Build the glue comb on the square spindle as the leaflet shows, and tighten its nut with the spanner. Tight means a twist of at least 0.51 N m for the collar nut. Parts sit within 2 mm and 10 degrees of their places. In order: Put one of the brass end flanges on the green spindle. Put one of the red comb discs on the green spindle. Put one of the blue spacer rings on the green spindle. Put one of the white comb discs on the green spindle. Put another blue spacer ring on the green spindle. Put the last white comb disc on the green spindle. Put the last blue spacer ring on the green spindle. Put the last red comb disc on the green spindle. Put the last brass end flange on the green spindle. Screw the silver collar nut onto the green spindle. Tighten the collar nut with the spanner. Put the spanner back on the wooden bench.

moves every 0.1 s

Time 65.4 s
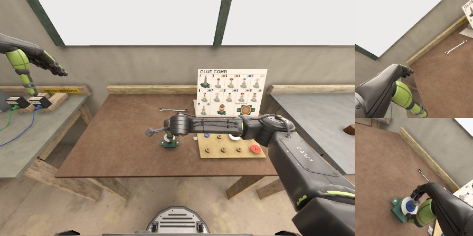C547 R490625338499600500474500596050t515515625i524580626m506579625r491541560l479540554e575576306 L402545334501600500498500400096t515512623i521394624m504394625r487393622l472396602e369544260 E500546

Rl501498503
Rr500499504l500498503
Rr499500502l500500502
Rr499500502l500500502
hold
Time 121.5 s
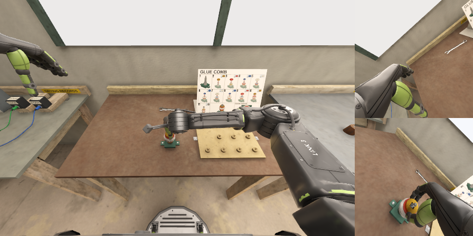C547 R490621338499600501477499597036t516521624i524571625m506572625r490543556l478542551e573567309 L402546334500600500498500400096t515512623i521394624m504394625r487393622l472396602e369545260 E500546

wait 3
Rt501505499i500497499m500497499
Rt500501500i500500501m500499500
Rt500498500i500502500m500502500
Rt500496500i500504500m500505500
Rt500494500i500508499m500508500r500499502l500499501
Ri500507500r500497503l501497503
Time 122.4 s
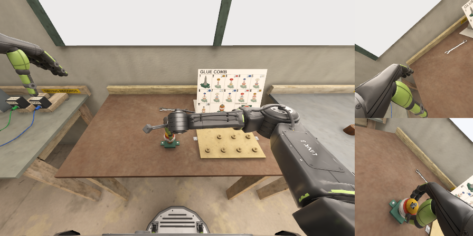C547 R490622338500600501477499597046t515516624i524576625m506577625r490543556l478541551e573567308 L402546334501600500498500400096t515512623i521394624m504394625r487393622l472396602e369544260 E500546

Rr500499505l501498505
Rr500499503
Rr500500502l500500502
Rm500500501r500500502l500500502
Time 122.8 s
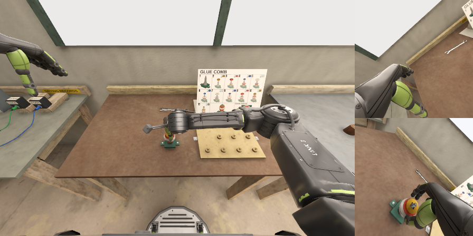C547 R490622338500600501477499597052t515513624i524580625m506580625r490541561l479539556e573567308 L402546334500600500498500400096t515512623i521394624m504394625r487393622l472396602e369545260 E500546

R501496499r500500502
R501491499r500500502l500500502
R501484499r500500502
R501476498r500500502l500500502
